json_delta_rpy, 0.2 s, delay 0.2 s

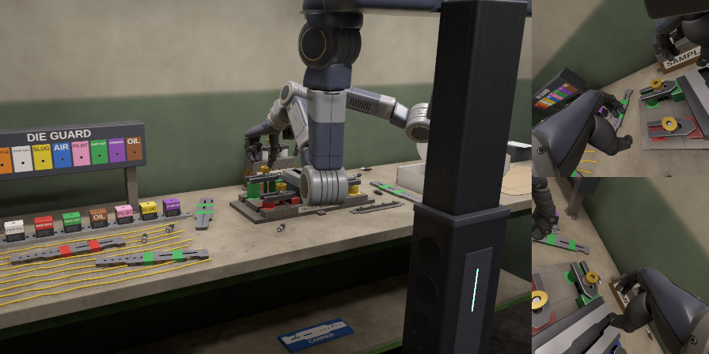R 559 30 176, 11 -2 -99, 84 54 8, 44, tips 15 17 124, 24 76 126, 6 76 126, -10 41 65, -22 40 58. L 441 182 183, 9 3 -100, -93 -36 -9, 43, tips 15 -18 124, 24 -76 125, 7 -76 125, -10 -40 66, -21 -39 59. Base. Camera -778 804 518, 85 -45 -27, -46 -89 1

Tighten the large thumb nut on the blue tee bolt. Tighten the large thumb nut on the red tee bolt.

{"right": {"position": {"x": 0.6, "y": -25.9, "z": 1.9}, "rotation": {"roll": 0.2, "pitch": 0.7, "yaw": 11.9}, "little": {"little_x": 0.0, "little_y": -1.0, "little_z": 1.2}}, "left": {"position": {"x": 3.9, "y": -22.4, "z": -17.6}, "rotation": {"roll": -0.4, "pitch": 1.0, "yaw": 12.3}}}
